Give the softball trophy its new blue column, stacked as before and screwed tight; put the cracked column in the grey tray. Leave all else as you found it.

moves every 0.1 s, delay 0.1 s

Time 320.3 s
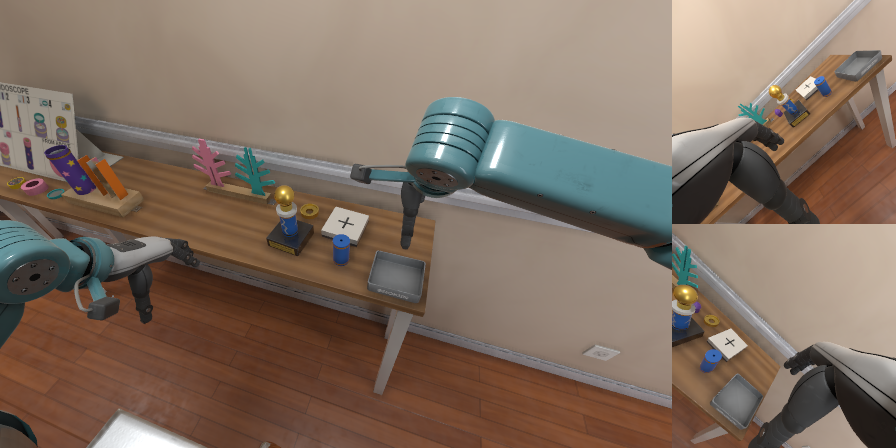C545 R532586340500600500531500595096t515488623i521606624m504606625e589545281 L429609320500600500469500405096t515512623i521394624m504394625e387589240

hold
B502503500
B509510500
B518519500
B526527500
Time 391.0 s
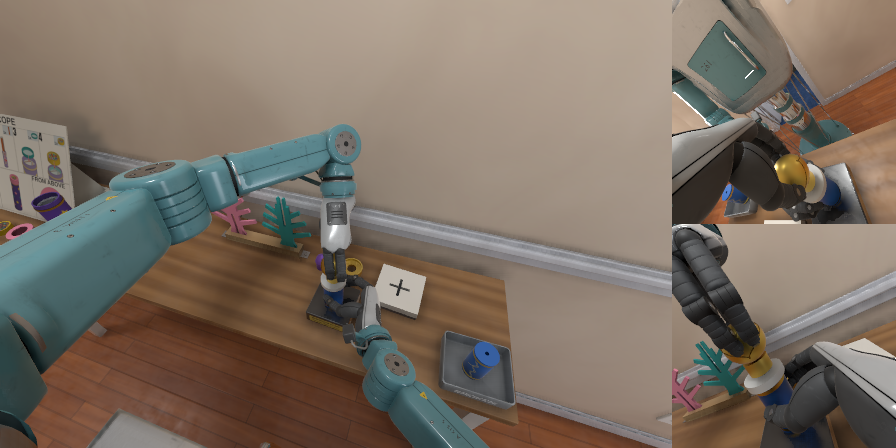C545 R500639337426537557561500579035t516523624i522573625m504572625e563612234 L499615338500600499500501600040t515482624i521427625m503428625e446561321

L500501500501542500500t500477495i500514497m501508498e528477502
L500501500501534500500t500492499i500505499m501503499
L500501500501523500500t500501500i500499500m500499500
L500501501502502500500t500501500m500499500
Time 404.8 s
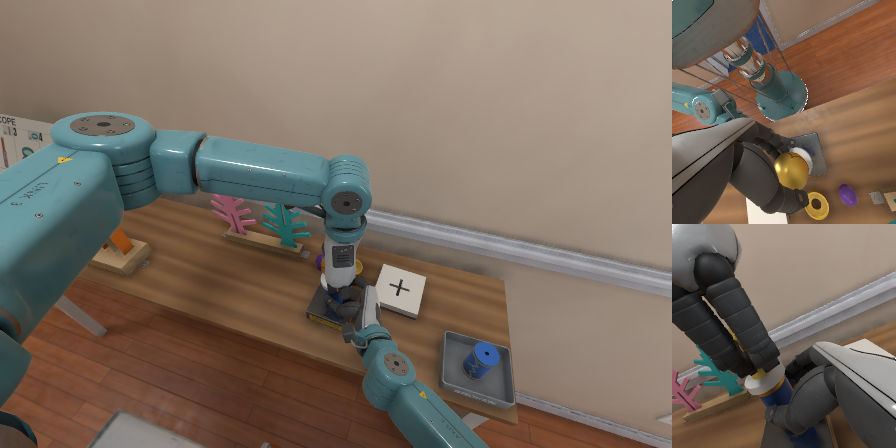C545 R500639337426537557561500579035t514523624i520573625m504572625e563612234 L499616337486580559482440578056t515488624i521417626m504417625e437548324

L505500505500440500500
L504500506500440500500
L503500506500440500500e503502499
L502500507500439500500
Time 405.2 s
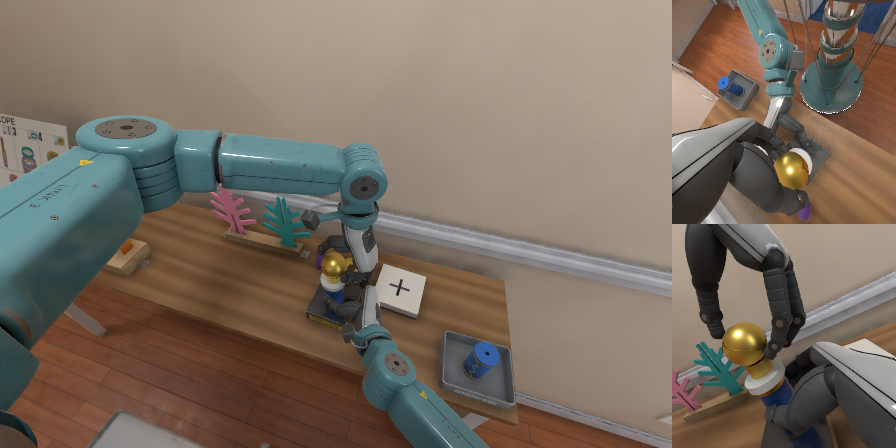C545 R500639337426537557561500579035t514523624i520573625m504572625e563612234 L500616338446580526428440535056t515489624i521417626m504418625e442549324

L500500507500439500500
L498501507501440500500e492501500
L497501507501440500500e488499500
L496500506500440500500e485500499
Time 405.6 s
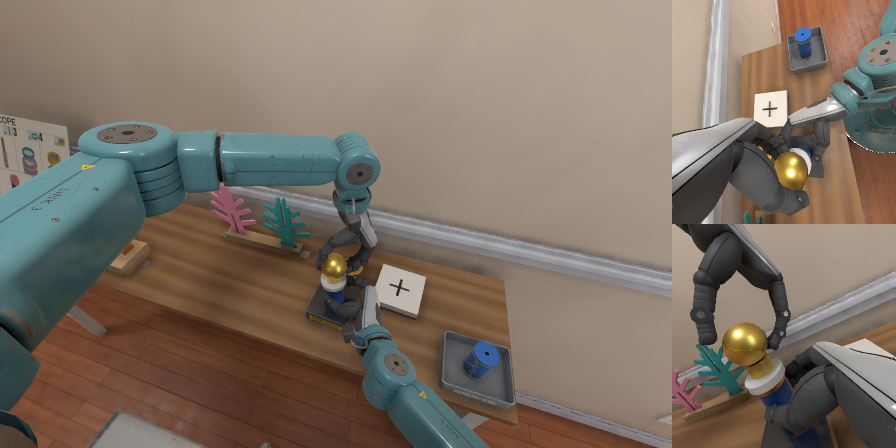C545 R500639337426537557561500579035t514523624i520573625m504572625e563612234 L500616339445580474428439466056t515489624i521417626m504418625e441550323

L495500505500440500500e482502498
L493500503501439500500e480502498
L493501502500439500500e478501497
L493500501500440500500
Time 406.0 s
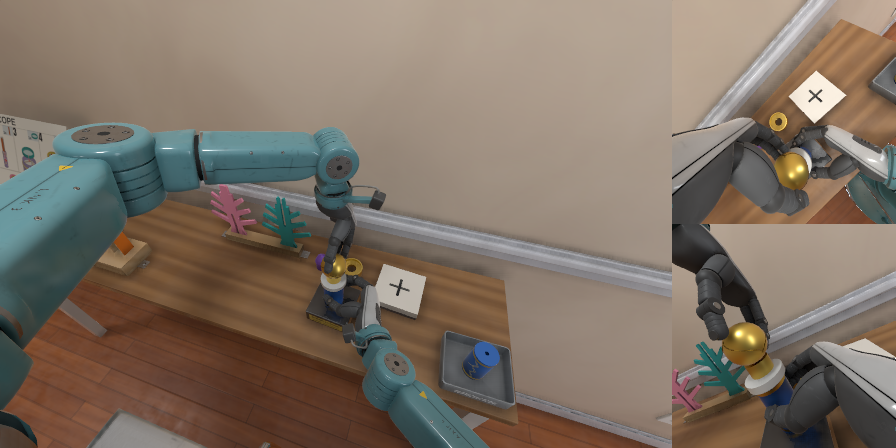C545 R500639337426537557561500579035t514523624i520573625m504572625e563612234 L499616339491580441489440421056t515489624i521417626m504418625e432550322

L493500499500440500500
L494500497500439500500
L495501496500439500500e485502496
L496500496500440500500t500498500i500501500m500502500
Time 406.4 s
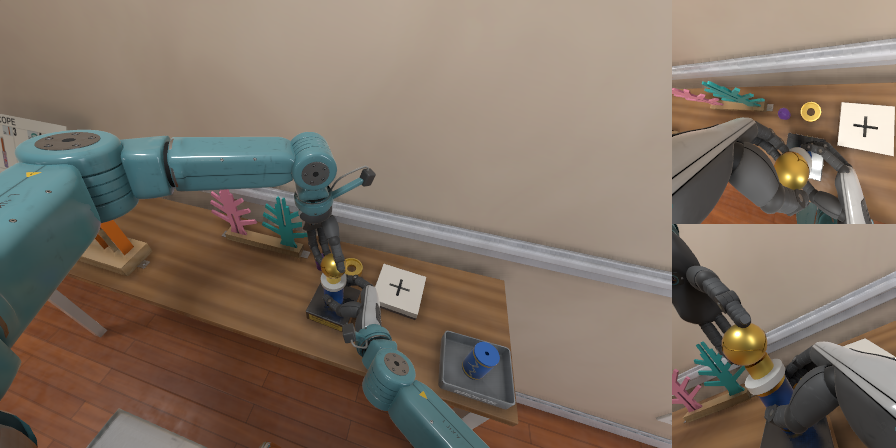C545 R500639337426537557561500579035t514523624i520573625m504572625e563612234 L499616339541580456554440441056t515489624i521417626m504418625e424552321

L497500496500449500500t500495500i500505500m500505500
L498501496500462500500
L499501498499478500500t500495500i500505500m500505500
L500500500499491500500t500496500i500505500m500505500
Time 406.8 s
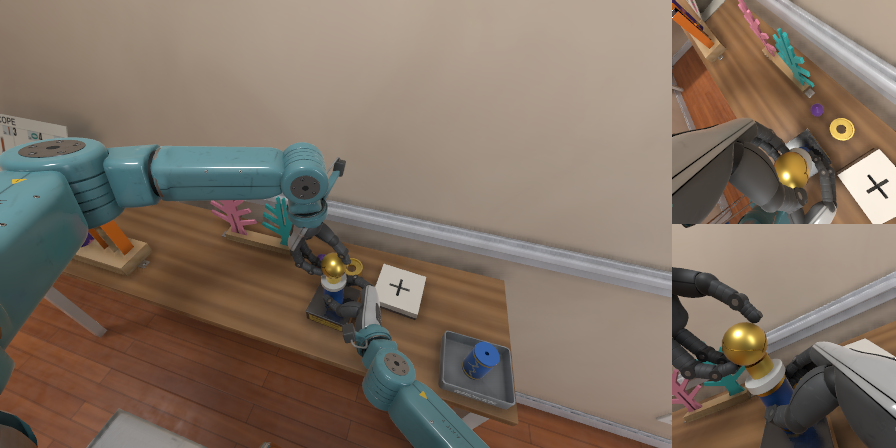C545 R500639337426537557561500579035t514523624i520573625m504572625e563612234 L498616339559580488578440483049t515485624i521421626m504422625e421553320

Lt500496500i500505500m501500500
Lt500497500i500502500m500501500
Lt501482497i499511498m500506499
Lt503469491i499520495m500512497
L500500500500501500500t503466489i499523493m500514496
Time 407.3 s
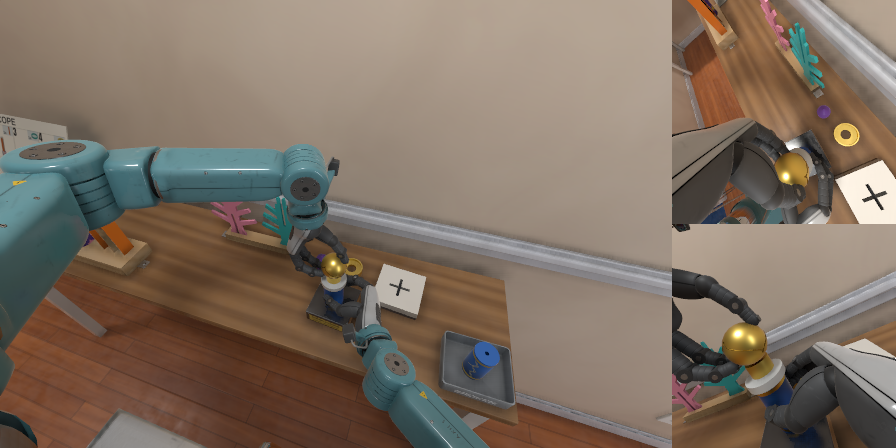C545 R500639337426537557561500579035t514523624i520573625m504572625e563612234 L498616339560580492579440490042t515481624i521425626m504423626e421554320

L501500501500510500500t503470491i499521494m501512496
L501500503500522500500t503472492i499521495m501513497
L502500505500538500500t502478494i499517496m501510497e505494503
L504500506500552500500t501485497i499512498m500507498e509492504
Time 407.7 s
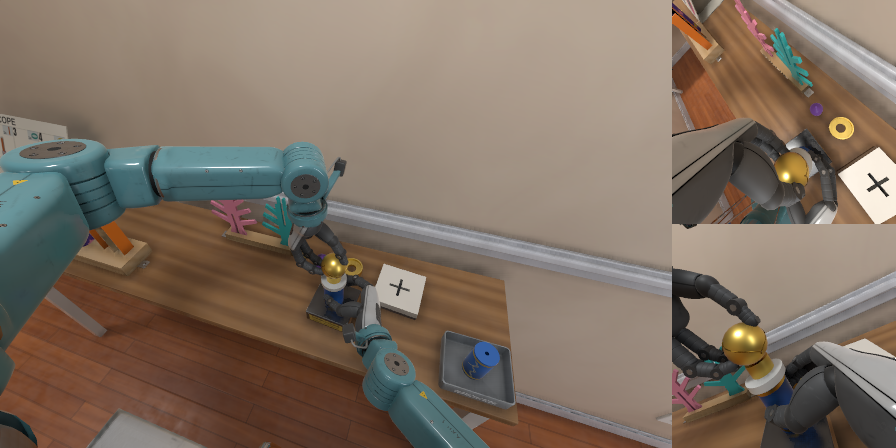C545 R500639337426537557561500579035t514523624i520573625m504572625e563612234 L498616339557579479575439473040t516480624i521425625m504424625e422553320

L505500505501559500500t501487498i500510499m500507499e512495504
L506500504501561500500t501488498e517495505
L507500502500561500500
L508500501500561500500t500489498i499509498m501506498
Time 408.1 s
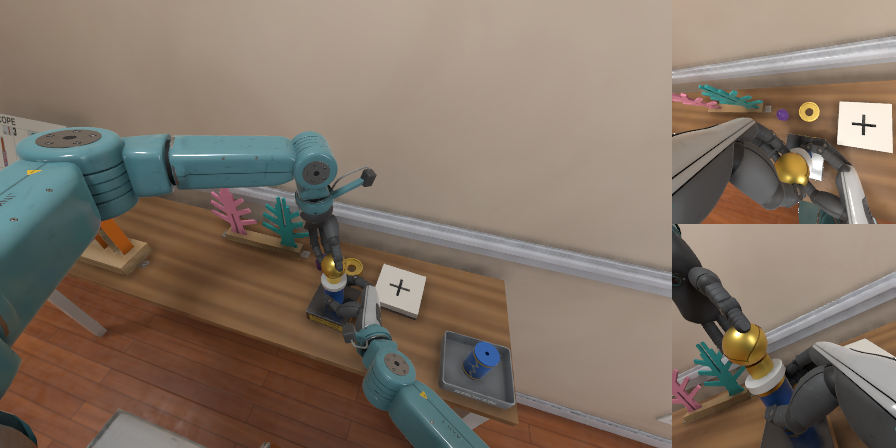C545 R500639337426537557561500579035t514523624i520573625m504572625e563612234 L499616340522580444529440426041t516481624i522425626m503424626e427551321

L508500499500561500500t500490498
L507500497501561500500
L506500495500561500500t500487498i500510498m501507498e519497502
L505500494500561500500t500481496i500514497m501509498e517496502
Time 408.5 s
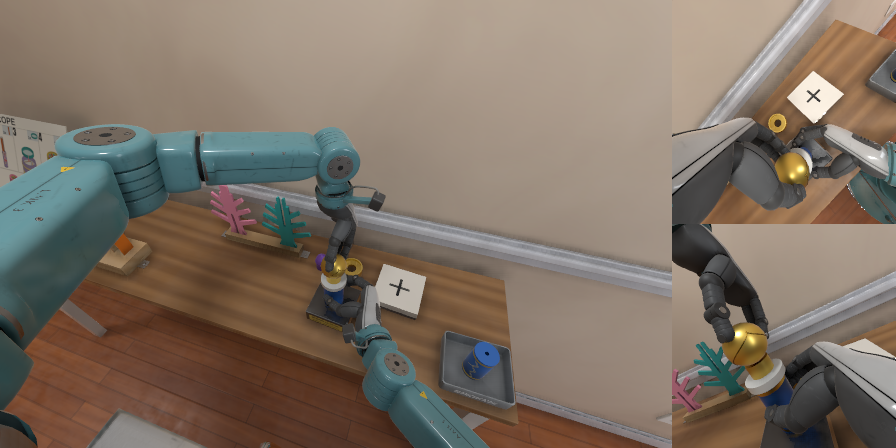C545 R500639337426537557561500579035t514523624i520573625m504572625e563612234 L500616339470580448461440430041t516481624i521425625m504424626e435551323

L504500493500561500500t501478495i499516497m501510498e514497501
L502500492500561500500e510498501
L500500492500561500500t501479495e505499500
L499500492499560500500t501480496i500515497e502498500
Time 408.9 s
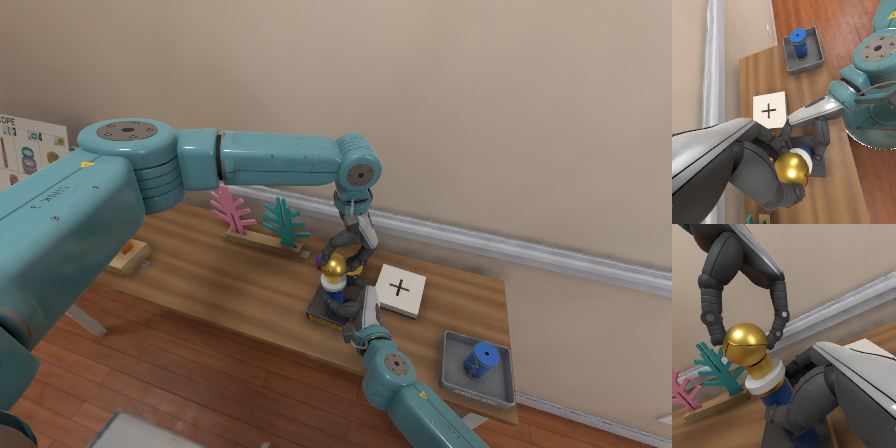C545 R500639337426537557561500579035t514523624i520573625m504572625e563612234 L500616338441580490421440486041t515480624i521425625m504424626e442549323

L497500493499560500500t501482496i500514497e498497500
L495500493500561500500m500509497e493498500
L494500495500561500500t501484497i499513498e490497500
L493500496500560500500i499512498m501508498e488496500
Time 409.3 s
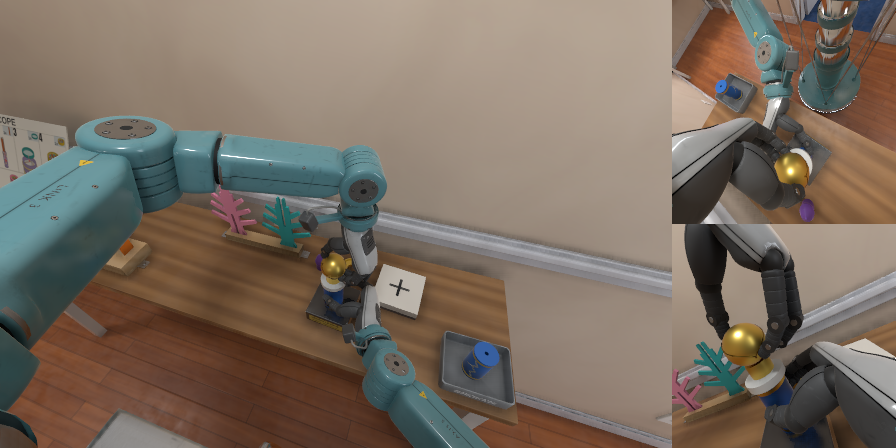C545 R500639337426537557561500579035t514523624i520573625m504572625e563612234 L500616337455580540440440552041t515480624i522425625m504424626e441549324

L492500498500560500500t501485497m501508498e485495500
L492500500500560500500i499511498e483495499
L492500501499560501500e481496498
L492500503500560501500t501486498e481495498
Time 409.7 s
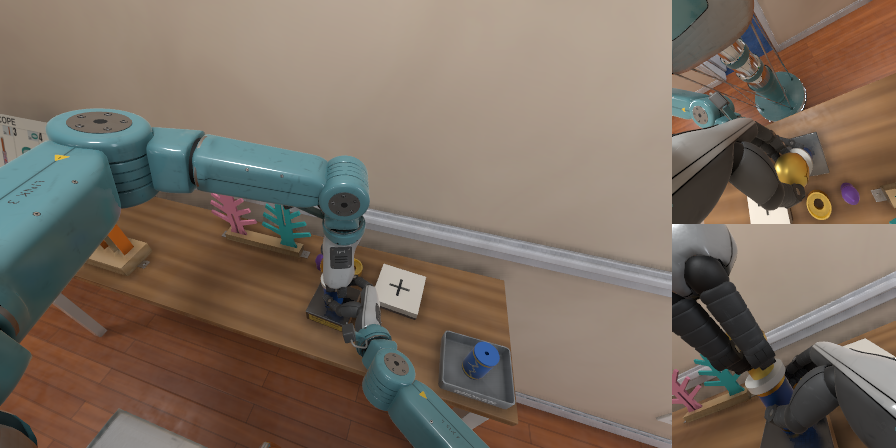C545 R500639337426537557561500579035t514523624i520573625m504572625e563612234 L499616337502580560502440580041t515481624i521425626m504424626e435547324

L493500504500561500500e482493498
L494500506500560500500t501488498i500509498m501507498
L496500506500551500500t500495499i500504499m500503499
L498500505500537500500t500500499i500499500m500499500
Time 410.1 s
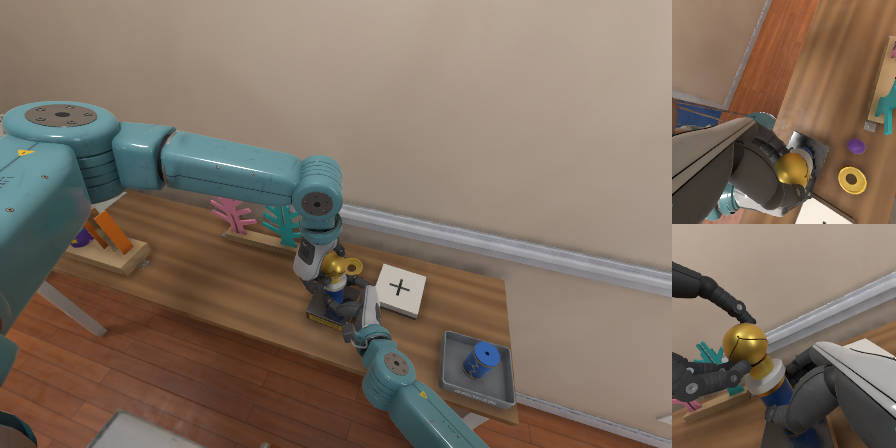C545 R500639337426537557561500579035t514523624i520573625m504572625e563612234 L498616338547580538562439550041t515481624i521425625m504424626e427544322

L500500502500512500500t500501500i500499500
L502500499500486500500t500501500i500498500m500498500
L503500497500463501500t500502500i500498500m500498500
L505500495499448501500t500504500i500495500m500496500e516503503
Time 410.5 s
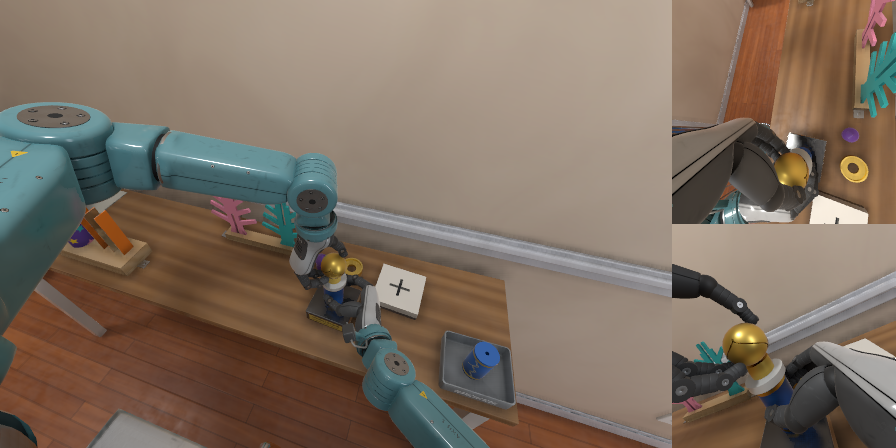C545 R500639337426537557561500579035t514523624i520573625m504572625e563612234 L498616338549580536564439547046t515483624i521423626m504422626e425544322

L506500495500442500500t500506500i500494500m500495500e519503503
L507500497500440500500i500496500m500497500e519504503
L507501499500439500500e519505502
L507501500500439500500e519504502
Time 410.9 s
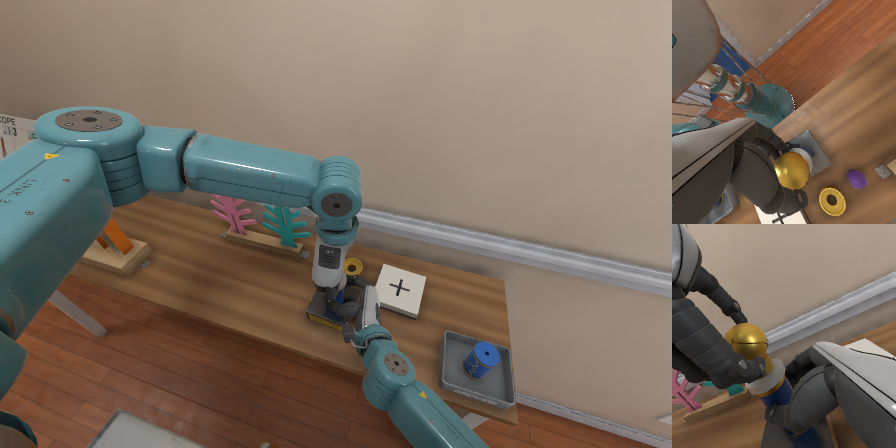C545 R500639337426537557561500579035t514523624i520573625m504572625e563612234 L499616337499580560499440580056t515489624i521417626m503418626e435547323

L506500502500439500500
L506500503500439500500
L505500505500440500500
L504500506500440500500e508502500
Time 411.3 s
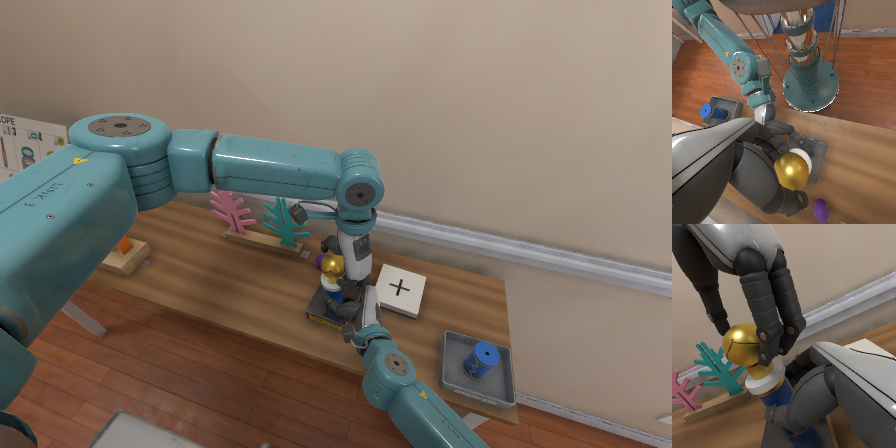C545 R500639337426537557561500579035t514523624i520573625m504572625e563612234 L500616338453580537438440550057t515489624i521417626m503418626e441549324

L503500506500440500500e505500500
L502500507501440500500e499501499
L500501507501439500500e495503499
L498501508500439499500e491502500
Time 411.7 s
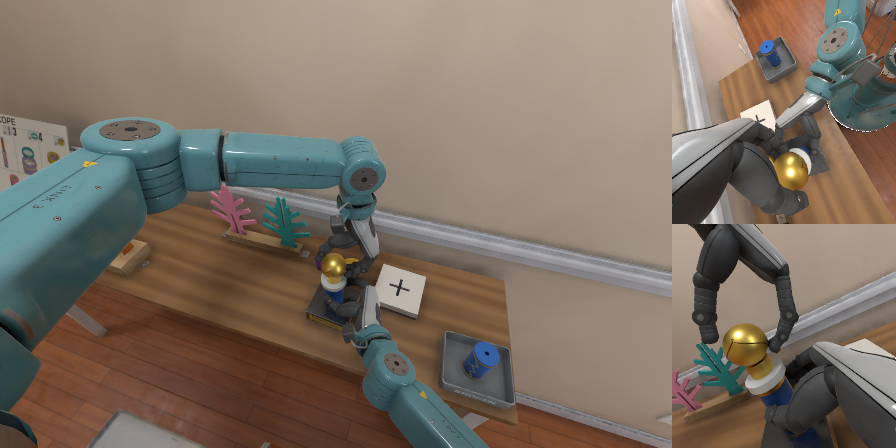C545 R500639337426537557561500579035t514523624i520573625m504572625e563612234 L500616338440579494421439492057t515489624i521417626m503418626e443549324

L497501507500440499500
L496500506500440500500
L495500504500440500500
L493500503500439500500e480500498
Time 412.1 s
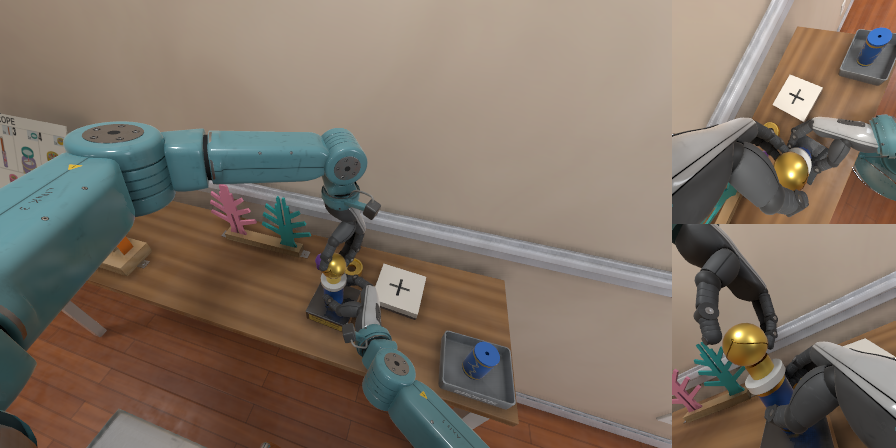C545 R500639337426537557561500579035t514523624i520573625m504572625e563612234 L500616339467580449456440433057t515489624i521417626m503418626e438550323

L493500502500439500500e479499497
L493500501500439500500e481500497
L493500499500440501500
L494500498500440501500
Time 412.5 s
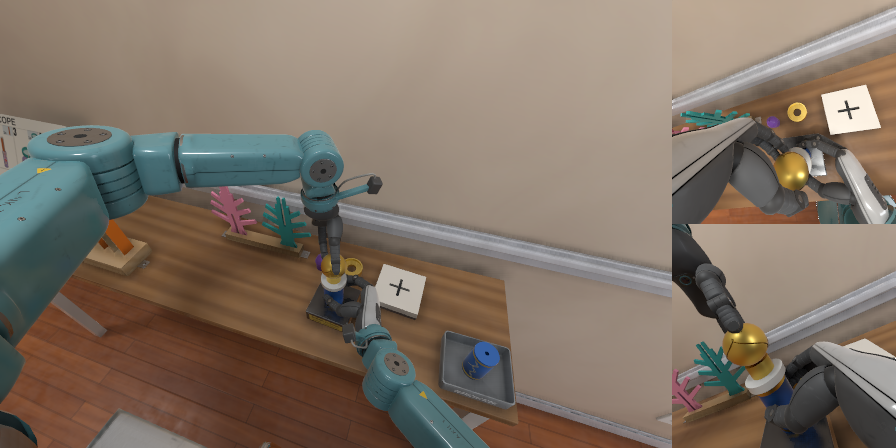C545 R500639337426537557561500579035t514523624i520573625m504572625e563612234 L499616339518580443524440424057t515489624i521417626m503418626e429551322

L495500496500439500500
L495501495500440500500t501497501i500501500m501502500e488503496
L497501496500449500500t501494501i500505500m501506500
L499501496500462500500t500494500
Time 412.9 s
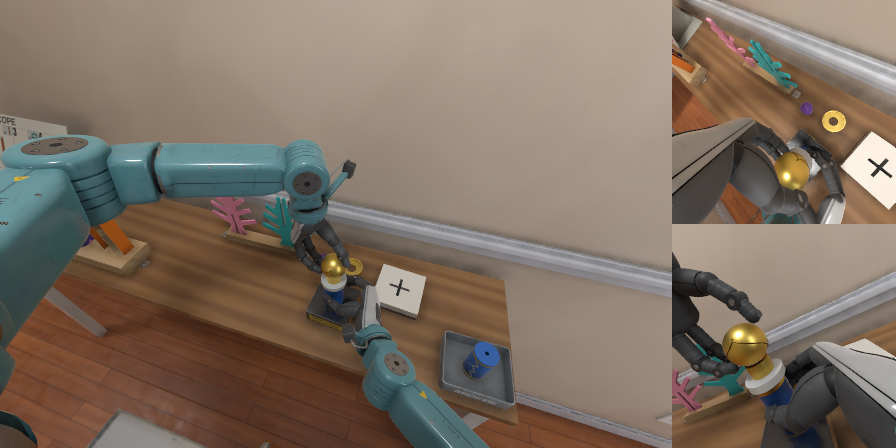C545 R500639337426537557561500579035t514523624i520573625m504572625e563612234 L498616339555580477573440468055t515488625i521418626m504419626e423553320

L500500498500478500500i500505500m500506500
L499500500500491500500t500496500i500505500m500505500
Lt500499500i500502500m500501500
Lt501488498i499508499m500504498
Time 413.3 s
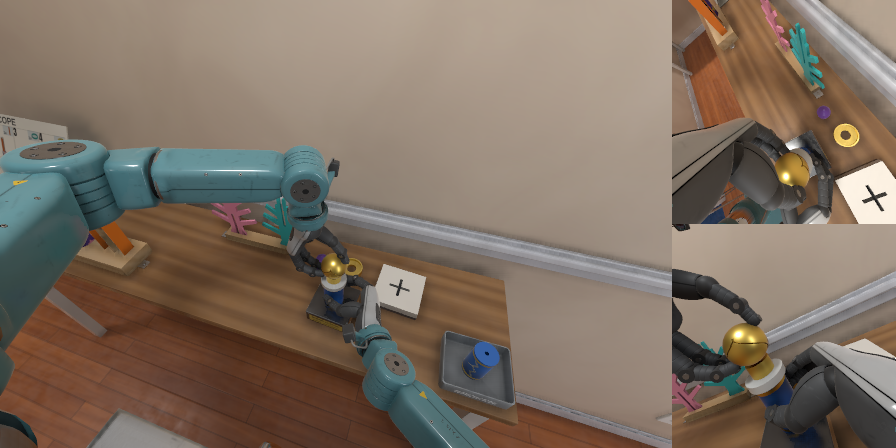C545 R500639337426537557561500579035t514523624i520573625m504572625e563612234 L498616339560580493579440490044t515483625i521423626m504425626e422554320

L501500500t502474494i499516497m500509497
Lt503467489i499522494m500512496
Lt502471492i499519495m500510497
Lt502473493i499519496m500512497
Lt501477494i499517496m501511497
L501500500t501485497i500511498m501507499
Lt500491498i500507499m501505499
Lt500493499i500506499m500504499
Lt500493499
L501500501500505500500t500491499i500507499m500505499
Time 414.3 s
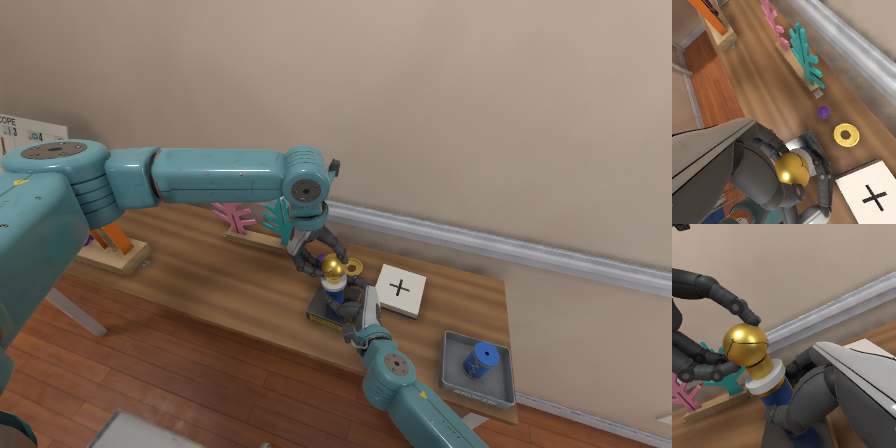C545 R500639337426537557561500579035t514523624i520573625m504572625e563612234 L498616339560580493579440490041t515481624i521424625m504425626e422554320

L501500502500516500500t500486498i499510499m500507499
L502500503500530500500t500485497i499511498m500507498
L503501505500546500500e506494503
L505501505500556500500t499488497i500509498e512493505
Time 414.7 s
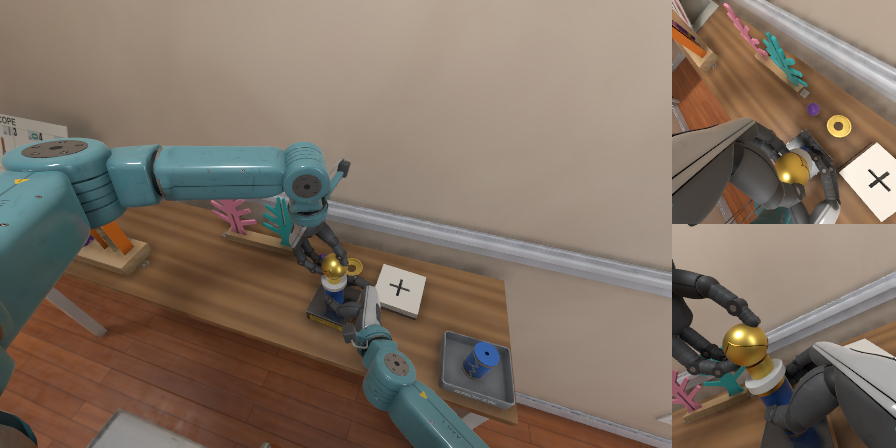C545 R500639337426537557561500579035t514523624i520573625m504572625e563612234 L498616339552580469569440459040t515480624i521425625m504426626e423552320

L506500504500560500500t499489498m501506499
L507500503500561500500t499488498i500509499
L507500501500561500500t500484497i499511498m501507498
L507500499500561500500e521497504
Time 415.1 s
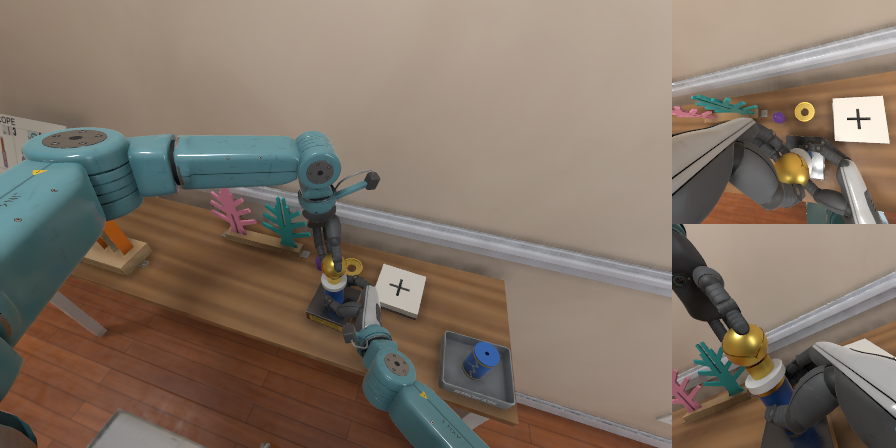C545 R500639337426537557561500579035t514523624i520573625m504572625e563612234 L499616339516580442521440423040t515480624i522425625m504426626e428551322

L507501498499561500500t500485497e522496504
L507501496499561500500t500486497e522498503
L505501495500561500500e518499502
L504500494500561500500e515499501
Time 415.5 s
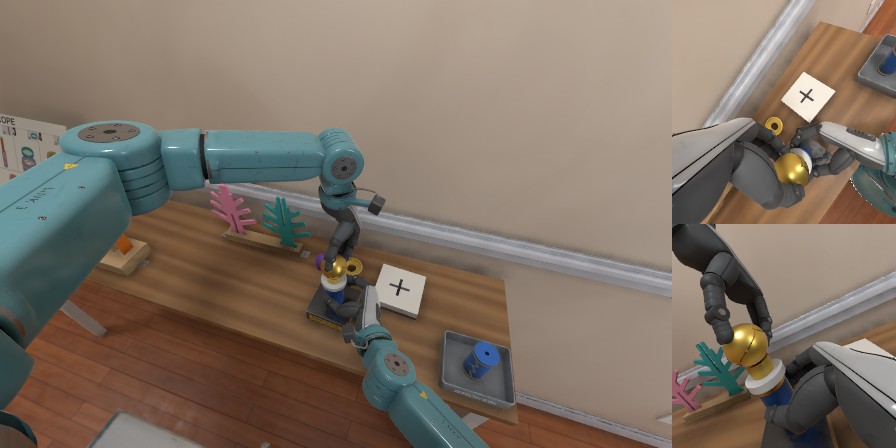C545 R500639337426537557561500579035t514523624i520573625m504572625e563612234 L500616339465580451453440435040t515480624i521425625m504425626e437550323

L503500493500561500500e511500500
L501501493499561500500e508498500
L499501493499561500500e504497500
L498500493500560500500e499499500
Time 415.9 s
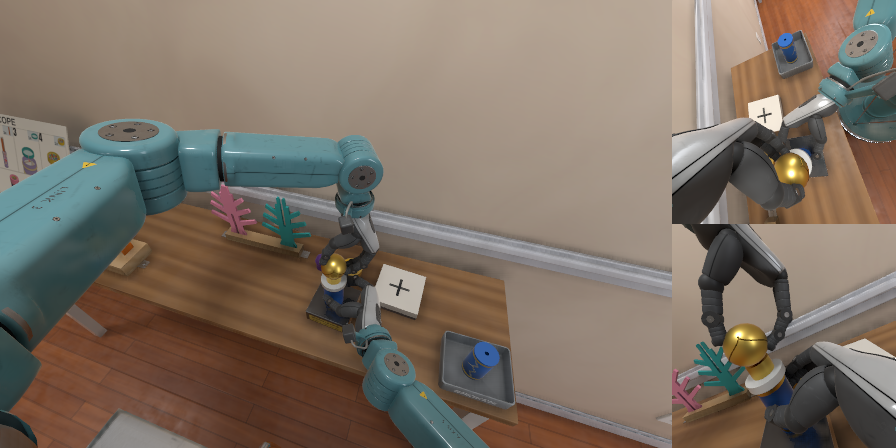C545 R500639337426537557561500579035t514523624i520573625m504572625e563612234 L500616338440580503420440505040t515480624i521425625m504426626e442549324

L496500494500560500500t501484497i500511498e495499500
L495500495500561500500e494496501
L494500496500561501500e491495500
Rt501535488i501473491m499487496 L493500497500560501500e488495500
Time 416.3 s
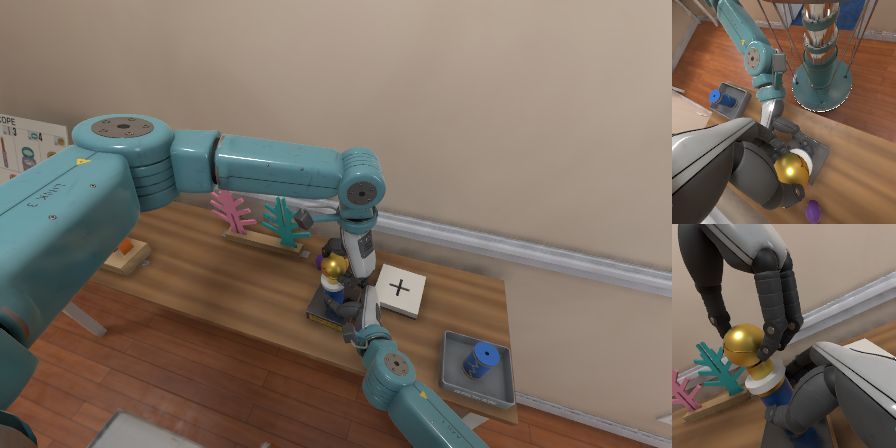C545 R500639337426537557561500579035t514523624i520573625m504572625e563612234 L500616337460580545446440559040t515480624i522425625m504426626e441548324

L493501499500560500500e484496499
L493500500499560500500e482496499
Rt501535487i499474492 L493500502500561500500e482495498
L494500504500561500500e483494498
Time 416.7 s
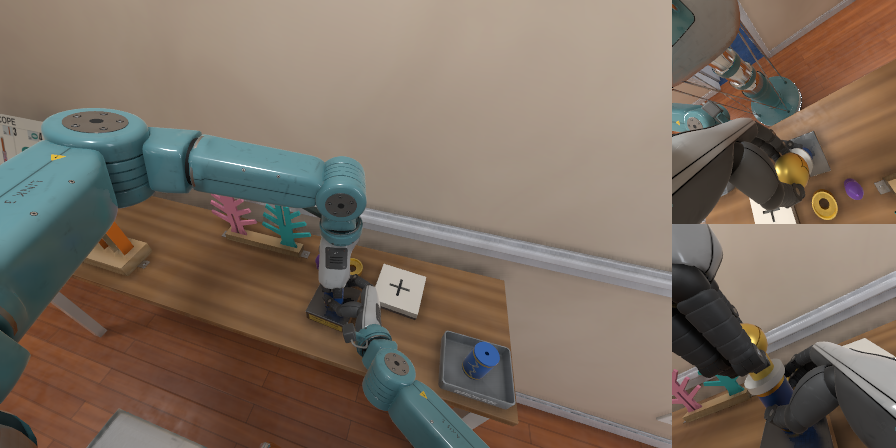C545 R500639337426537557561500579035t515522624i522572625m503572625e563612234 L499616337509580560511440579040t515480624i522425625m504426626e434546323

L495500505500561500500t500485497i499510498
L496500505500556500500t500491499i499506499m500504499
L498500505500545500500t500498500i500501500m500501500
L499500503500526500500t500501500i500499500m500499500
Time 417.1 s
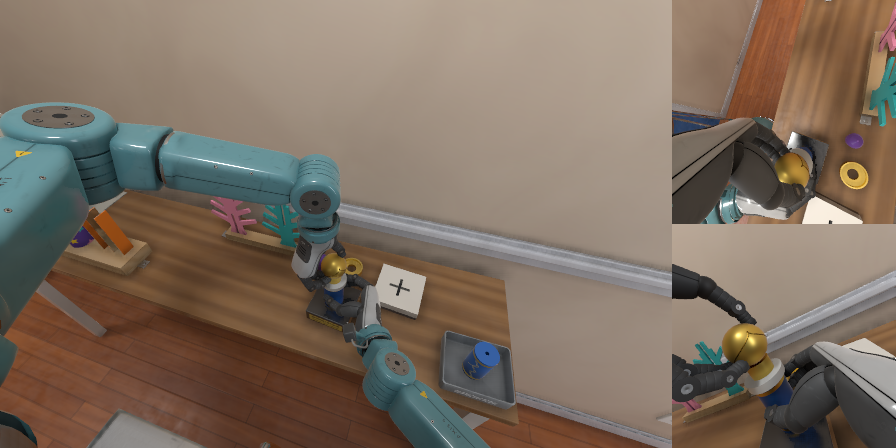C545 R500639337426537557561500579035t515522624i523572626m503572625e563612234 L498616338550580533566440545041t515481624i521425625m504426626e426545322

L501500500500499500500t500501500i500499500m500498500
L502501497501475501500t499502500i500498500m500498500
L504501496500456501500t499503500i500498500m500498500e514501503
L505500496500445500500t500507500i500494500m500494500e517502503
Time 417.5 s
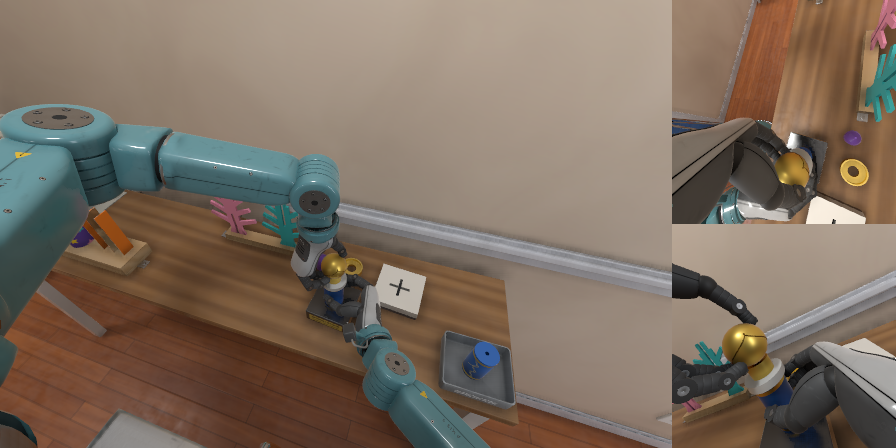C545 R500639337426537557561500579035t515522624i523572626m503572625e563612234 L498616338546580539561440551045t515483624i522422625m504423626e426545322

L506500497500441500500i500495500e519504503
L506501497500440500500t500504500i500497500e519506502
L507501499500440500500e519505502
L507500501500440500500e517505501
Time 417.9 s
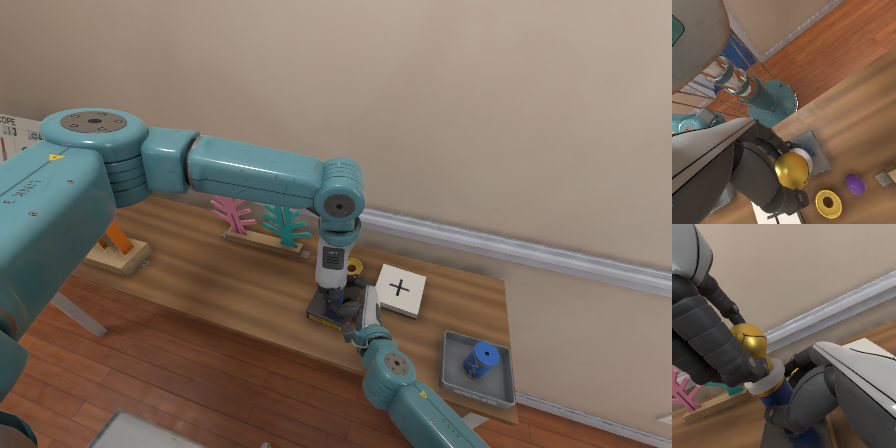C545 R500639337426537557561500579035t515522624i523572626m503572625e563612234 L499617337501580560501440580056t515489624i522417625m504418626e434547323

L507500502500440500500e516504501
L506500503500440500500e513503500
L505500505500440500500e509503500
L504500506500441500500e507502500
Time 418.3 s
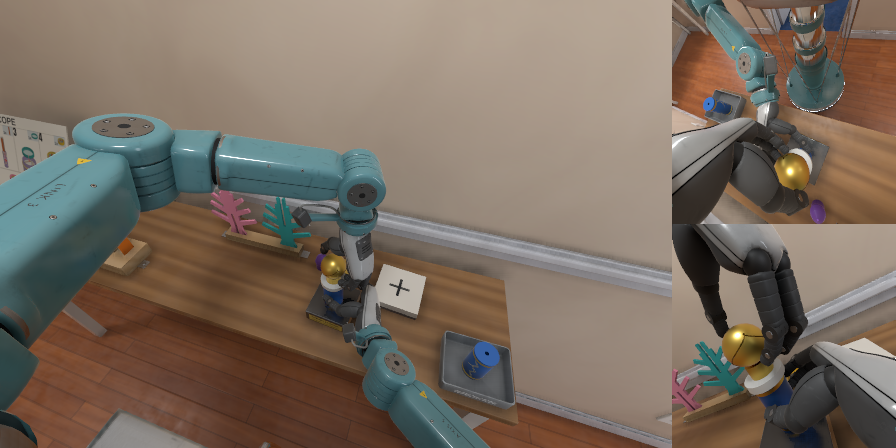C545 R500639337426537557561500579035t515522624i523572626m503572625e563612234 L500616337454580539440440552056t515489624i522417625m504417626e441548324

L502500507500441500500
L501500507501441500500
L499501507501440500500
L498500507500440499500
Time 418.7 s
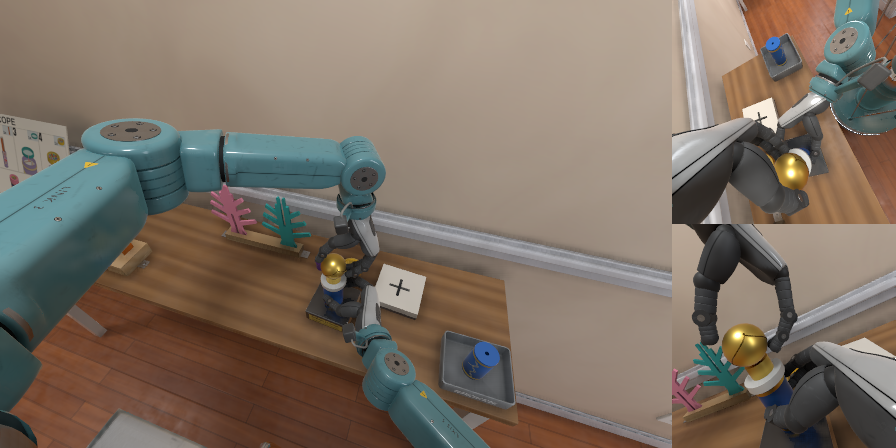C545 R500639337426537557561500579035t515522624i523572626m503572625e563612234 L500616338440579490422439487056t515489624i522417625m504417626e443550324

L496500506500441499500e488500500
L495500505500441500500e484499499
L495500504500441500500e483500499
L495501503500445500500t500495500i500505500m500505499e482501498
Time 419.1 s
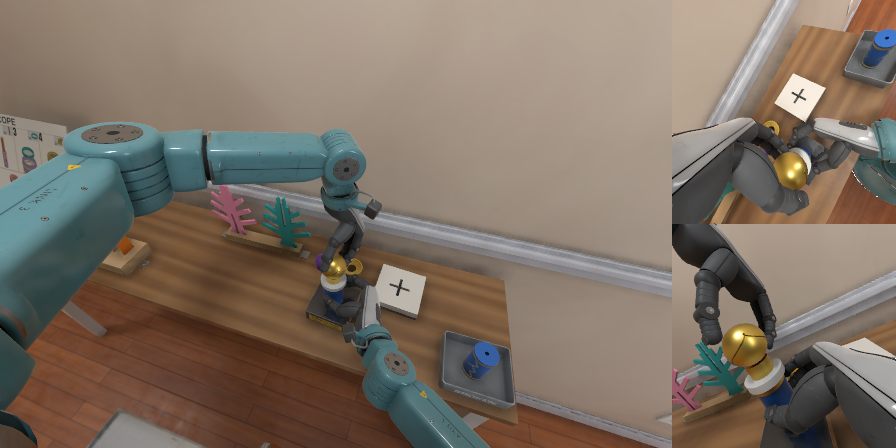C545 R500639337426537557561500579035t515522624i523572626m503572625e563612234 L500616339469580448459440432056t515489624i522417625m504417626e438550323

L495500503500456500500t500489500i500510500m500511499
L496500501500470500500t500487500i500512500m500512500
L499500500500485500500t500498500i499500500m500499500
L500500499t501488497i499507498m500503498
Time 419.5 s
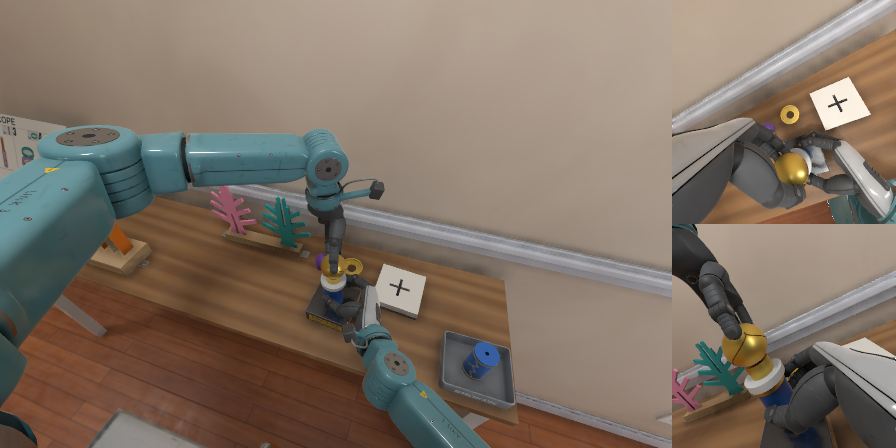C545 R500639337426537556561500579035t515522624i523572626m503572625e563612234 L499616339502580440502440420043t515482625i522424626m504424626e431551322

Lt502473492i499516496m500508497
Lt504465488i499523494m501513496
Lt504467489
Rt502535487i497474491m501487496 L501500500500505501500t504465488i499527493m501516496
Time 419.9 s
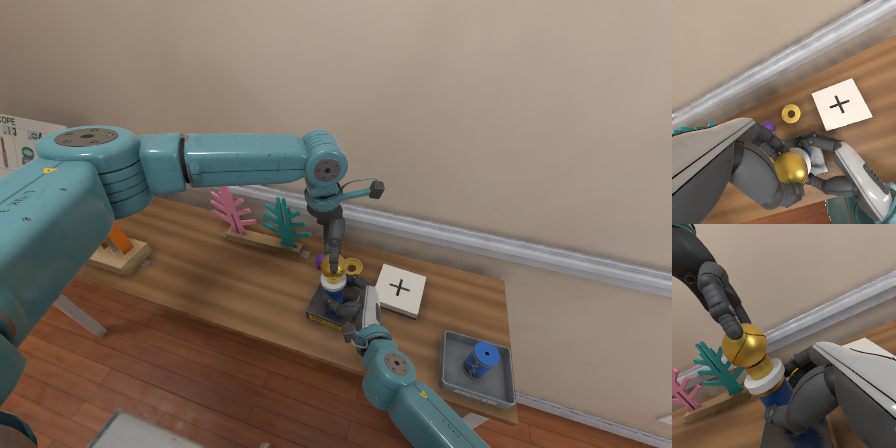C545 R500639337426537557561500579035t515522624i523572626m503572625e563612234 L499616339503580440503440420040t515479624i521424625m504423625e431551322

L502501500500512500500
L503501500500520500500
L503500499500526500500t504464487i499526493
L504500499500530500500
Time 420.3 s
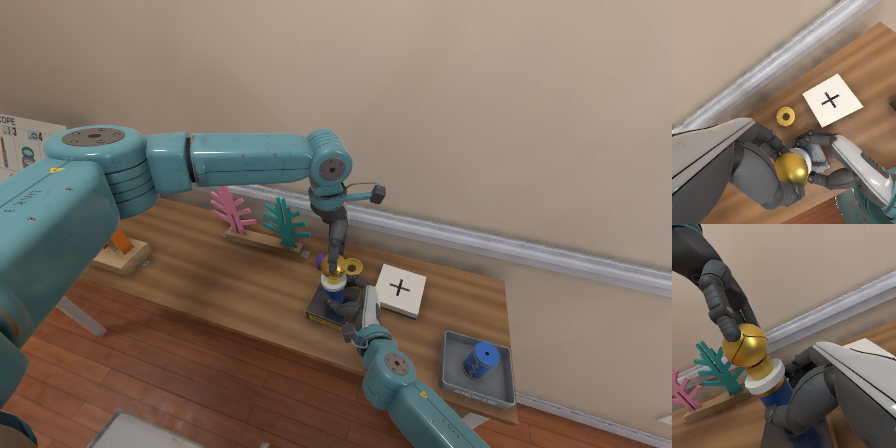C545 R500639337426537557561500579035t515522624i521572625m503572625e563612234 L500616339490580441487440421040t515479624i521425625m504424625e433551323

L504500498499531500500
L504500498500531500500e510498501
L503501498500531500500e510496501
L503500497500531500500
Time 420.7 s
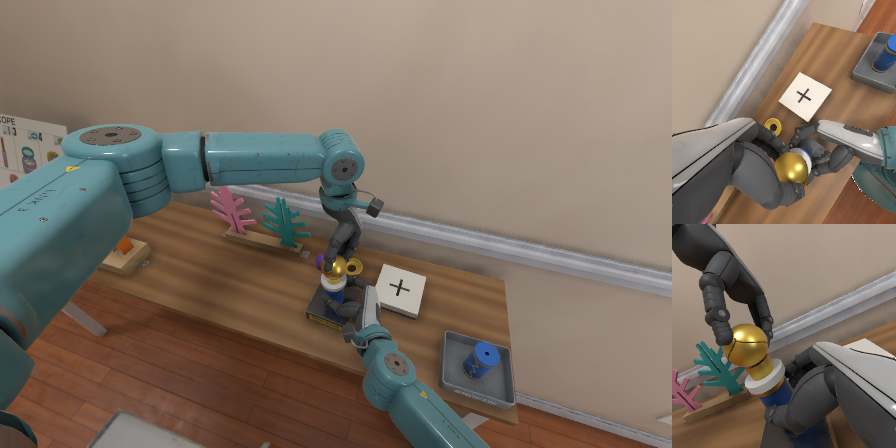C545 R500639337426537557561500579035t515522624i521572625m503572625e563612234 L500616339465580451453440435040t515480624i521425625m504424625e437551323

L503500497500531500500
L502500497500531500500
L502500497499531500500
L502500496499531500500
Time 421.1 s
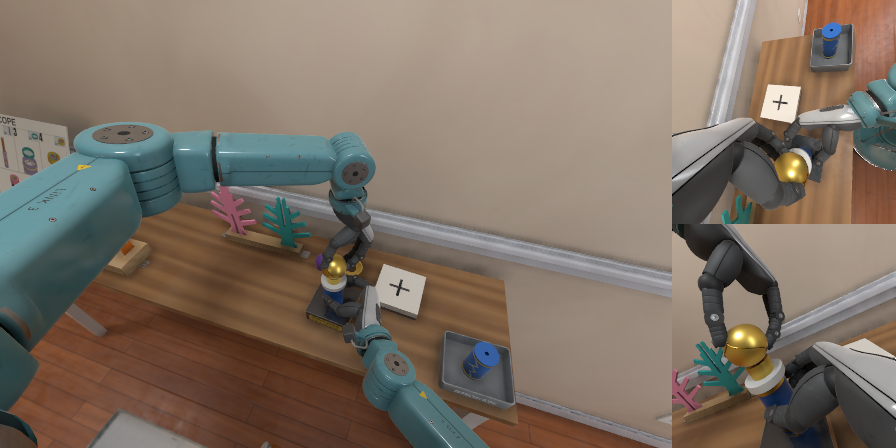C545 R500639337426537557561500579035t515522624i521572625m503572625e563612234 L500617339447580472430440462040t516480624i521425625m504424625e440550323

L501500496500530500500
L501500496500530500500e503496501
L500500496500531500500
L500500496500531500500
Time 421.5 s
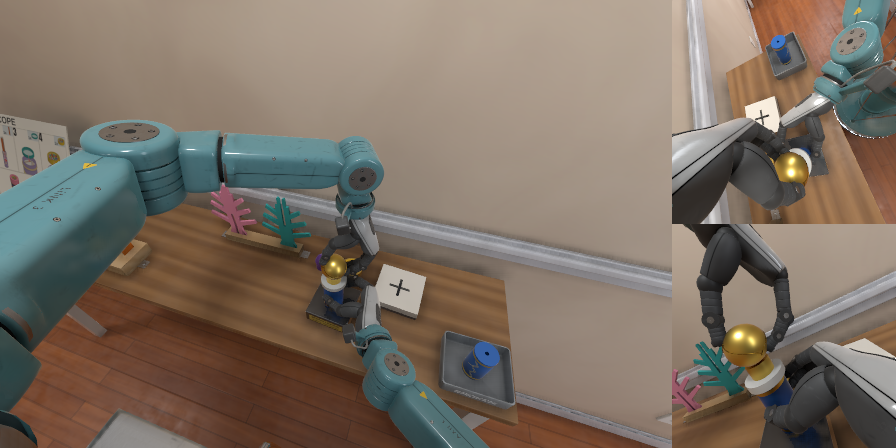C545 R500639337426537557561500579035t515522624i521572625m503572625e563612234 L500616338440580498420440496040t516480624i521425625m504424625e442550323

L499500497500531500500t502463487
L499500496500531500500
L499500497499531500500
L498500497499531501500
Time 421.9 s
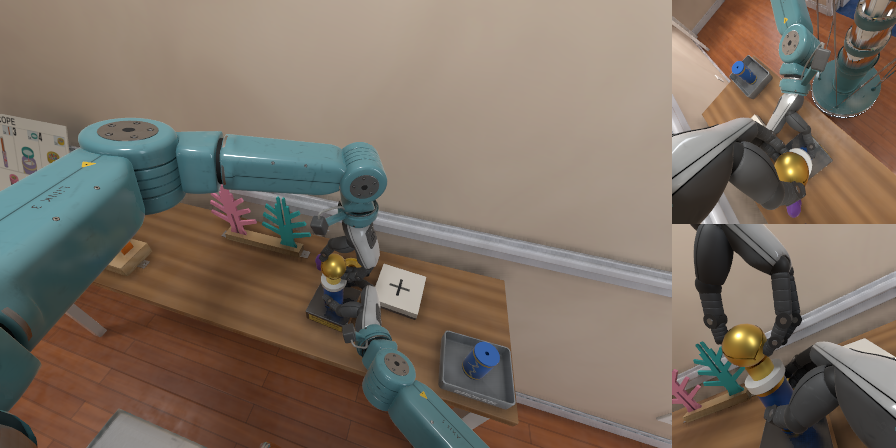C545 R500639337426537557561500579035t515522624i521572625m503572625e563612234 L500616338445580525427440532040t516480624i521425625m504425625e442549324

L498500497500531500500e496496500
L497500497500531500500
L497500498500530500500t499463487m501513496
L497500498499524501500
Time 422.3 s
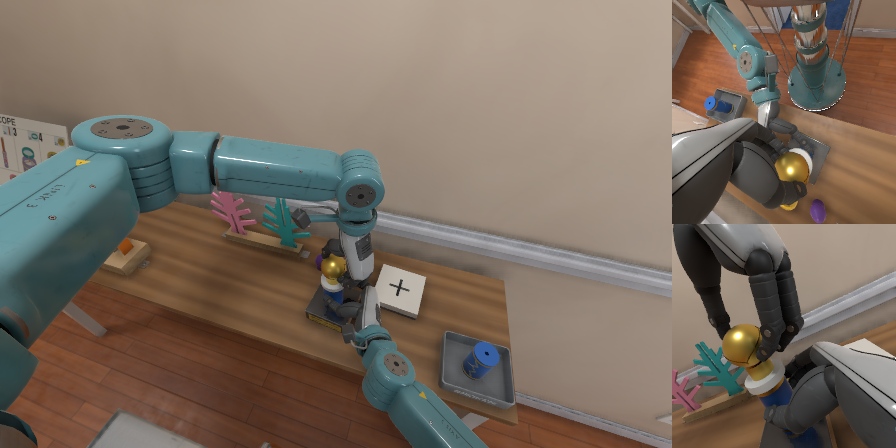C545 R500639337427537557561500579035t515522624i521572625m503571625e563612234 L500617337464580548451440563039t519480624i520425625m504426625e440549324

L498500499499517501500t497463486
L498500500499512500500
L498500500500511500500
Rt500537486m502489496 L498500499500511501500t495464487
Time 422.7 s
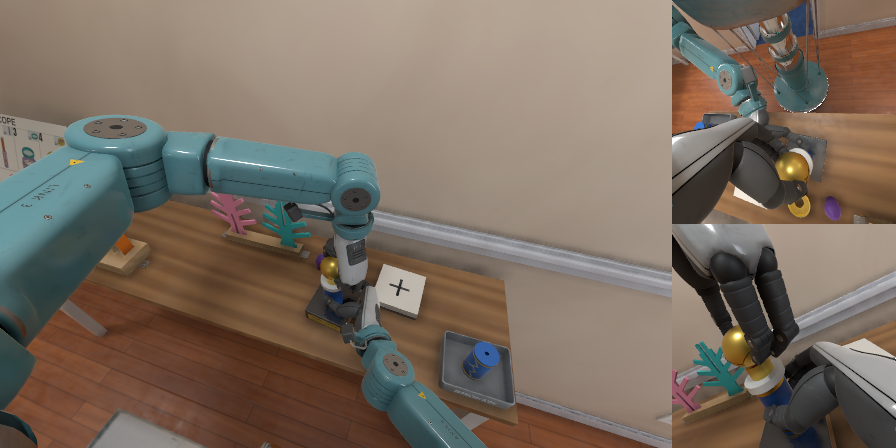C545 R500639337427537557561500579035t515522624i521572625m503571625e563612234 L500616337473580554463440571039t520479624i520425625m503426625e439549324

L499500499500511501500
L499500500500511501500
L498500500500512501500t493464487
R500500500500500500500 L500500500500498500500
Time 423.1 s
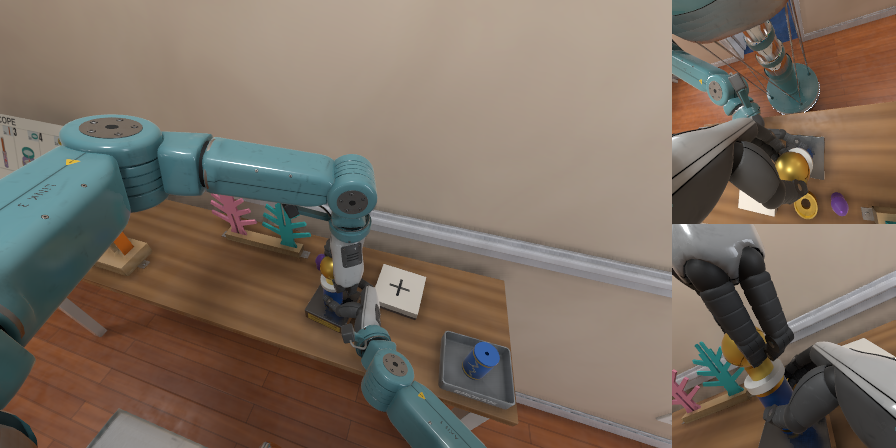C545 R500639337427537557562500579035t516521624i521572625m504571624e563612234 L500616337481580557474440575039t520479624i520425625m503426625e438548323

hold
hold
Lt494464487i501526493
hold
Rt500529491i500480494m500492498 Lt497473492i500520495m501510497
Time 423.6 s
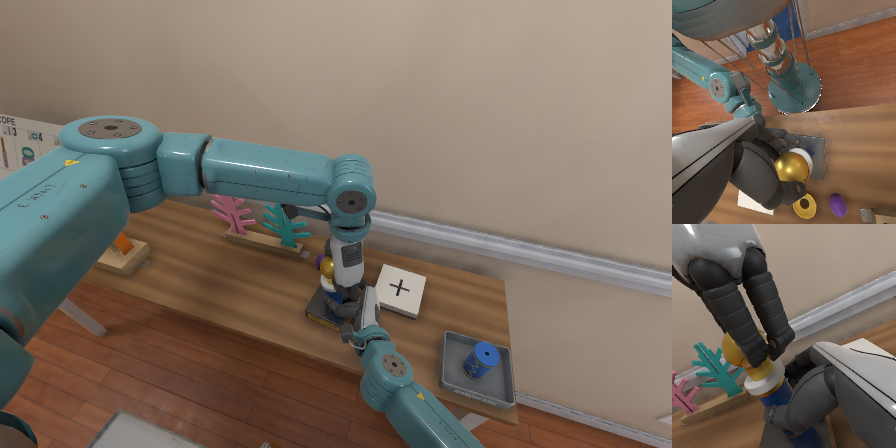C545 R500639337427537558562500578035t515522624i521572625m504571624e562612233 L499616337479580556470440574039t518479624i521425625m504425625e437549323

R501500500t499510498i500493499m500497499 Lt497490498i499507499m500503499
R501500500500498499500t500499500i500501500m500501500 Lt500501500i499499500m500499500
R501500500t500499500 Li499499500m500499500
Rt500499500i500502500m500502500 Lt499501500i500498500m500498500
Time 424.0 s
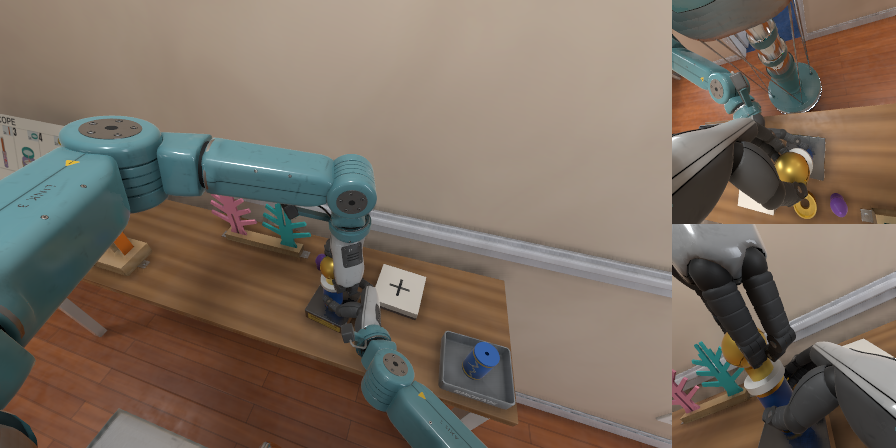C545 R500639337427538557561500579039t516519625i521573625m504572624e563612234 L500616337479580557471440574043t518482624i520423625m503424625e437549323

Rt499499500i500502500m500502500 Lt499501500i500498500m500498500
Rt499495499i500506500m500506500 Lt499506500i500495500m500494500
Rt499489499i500511500m500511501 Lt498512500i500489500m500490500
R501499499t500489500i500511500m500512501 L501499499i501491500
